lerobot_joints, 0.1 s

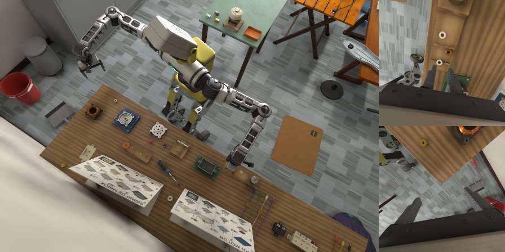R joints 118 73 -117 96 -82 89 -55, 421 -419 162, 0 0 -100, 97 -25 0, 105. L joints 112 121 -111 107 -101 92 -88, 202 568 71, 0 0 -100, 97 25 0, 27. Torso joints 428. Base. Camera 600 582 1394, -27 -25 -93, -72 69 3
{"right_j1.pos": 118.5, "right_j2.pos": 73.2, "right_j3.pos": -117.5, "right_j4.pos": 96.0, "right_j5.pos": -82.1, "right_j6.pos": 89.2, "right_j7.pos": -54.9, "right_grip.pos": 95, "left_j1.pos": 112.4, "left_j2.pos": 121.3, "left_j3.pos": -110.6, "left_j4.pos": 107.0, "left_j5.pos": -101.5, "left_j6.pos": 91.9, "left_j7.pos": -87.9, "left_grip.pos": 25, "t1.pos": 428.1, "forward.pos": 0.0, "left.pos": 0.0, "turn_left.pos": 0.0}

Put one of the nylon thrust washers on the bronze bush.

{"right_j1.pos": 118.5, "right_j2.pos": 73.3, "right_j3.pos": -117.5, "right_j4.pos": 96.0, "right_j5.pos": -82.2, "right_j6.pos": 89.2, "right_j7.pos": -54.9, "right_grip.pos": 95, "left_j1.pos": 111.7, "left_j2.pos": 121.8, "left_j3.pos": -112.8, "left_j4.pos": 106.9, "left_j5.pos": -102.2, "left_j6.pos": 89.2, "left_j7.pos": -88.1, "left_grip.pos": 25, "t1.pos": 428.1, "forward.pos": 0.0, "left.pos": 0.0, "turn_left.pos": 0.0}
